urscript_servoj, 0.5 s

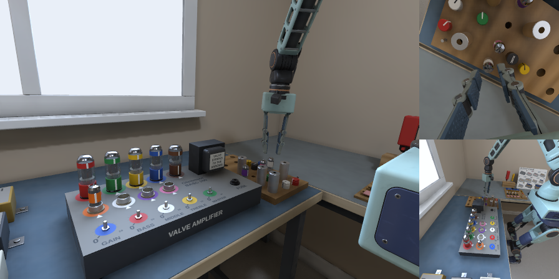R joints 21 40 -8 102 9 39 11, 477 -224 103, 0 1 -100, 70 71 1, 32. Torso joints 388. Base. Camera 51 382 297, 76 -60 -24, -61 -79 5
servoj([0.3675, 0.6999, -0.1335, 1.7797, 0.1507, 0.6729, 0.1897])
rq_move(197)
set_torso([0.388])
set_base([0.000, 0.000, 0.0000])

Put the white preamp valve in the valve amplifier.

servoj([0.3805, 0.7828, -0.1185, 1.7800, 0.1650, 0.5899, 0.1757])
set_base([0.000, 0.000, -0.0003])
